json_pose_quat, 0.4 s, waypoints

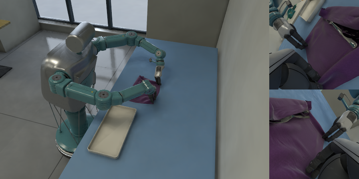R 644 53 16, 21 4 -98, -2 100 4, 17, tips 15 18 124, 21 50 126, 4 49 125. L 645 230 16, 21 -2 -98, -5 100 -4, 0, tips 13 -37 125, 21 -49 125, 4 -49 126. Base. Camera 859 -1042 1060, -23 72 -66, 95 31 0
{"right": {"position": [0.644, 0.053, 0.016], "rotation": [0.106, -0.007, 0.994, 0.019], "gripper": 0.017, "thumb": [0.015, 0.018, 0.124], "index": [0.021, 0.050, 0.126], "middle": [0.004, 0.049, 0.125]}, "left": {"position": [0.645, 0.230, 0.016], "rotation": [0.105, -0.026, 0.994, -0.015], "gripper": 0.000, "thumb": [0.013, -0.037, 0.125], "index": [0.021, -0.049, 0.125], "middle": [0.004, -0.049, 0.126]}, "base": [0.000, 0.000, 0.000]}

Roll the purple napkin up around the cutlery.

{"right": {"position": [0.634, 0.052, 0.035], "rotation": [0.104, -0.008, 0.994, 0.019], "gripper": 0.000, "thumb": [0.017, 0.043, 0.119], "index": [0.019, 0.036, 0.120], "middle": [0.005, 0.040, 0.122]}, "left": {"position": [0.636, 0.229, 0.036], "rotation": [0.103, -0.026, 0.994, -0.016], "thumb": [0.017, -0.061, 0.116], "index": [0.019, -0.035, 0.119], "middle": [0.005, -0.040, 0.122]}}
